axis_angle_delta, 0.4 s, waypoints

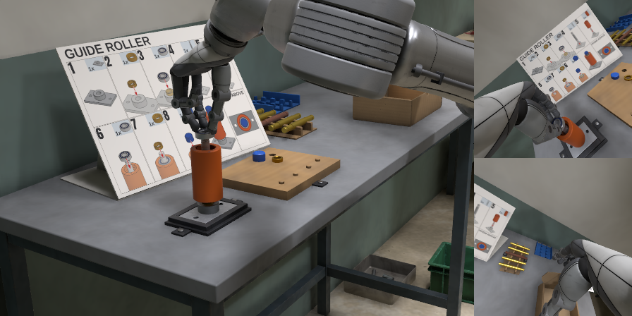R 609 -159 326, 0 0 -100, 98 -18 0, 104, tips 9 -10 133, 25 112 135, 7 113 135, -11 113 131. L 535 408 165, 3 0 -100, -100 -2 -3, 13, tips 16 -36 134, 25 -65 136, 6 -65 135, -11 -43 71. Camera -243 1112 446, 67 -67 -31, -71 -70 -4

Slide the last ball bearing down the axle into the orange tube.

right position: 0.0 0.0 0.0
left position: -0.1 -0.1 -1.7; rotation: -0.35 0.94 0.04 0.2; gripper: 1.4; thumb: 0.0 0.0 0.0; index: 0.0 0.0 0.0; middle: 0.0 -0.1 0.1; ring: 0.0 0.0 0.0
